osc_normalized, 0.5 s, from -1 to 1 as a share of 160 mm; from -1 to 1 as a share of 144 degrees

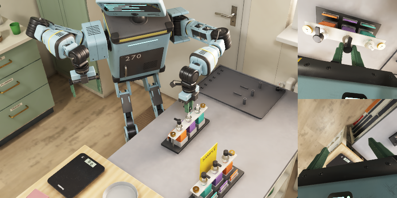R 403 -362 324, 0 0 -100, 0 100 0, 110. L 551 109 183, 1 0 -100, -55 84 0, 22. Base. Camera 1808 -424 1362, -75 20 -63, 30 95 -6

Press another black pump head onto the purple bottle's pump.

[0.000, 0.000, 0.000, 0.000, 0.000, 0.000, -1.00, 0.001, 0.005, -0.066, 0.000, 0.000, -0.004, 1.00, 0.000, 0.000, 0.000]
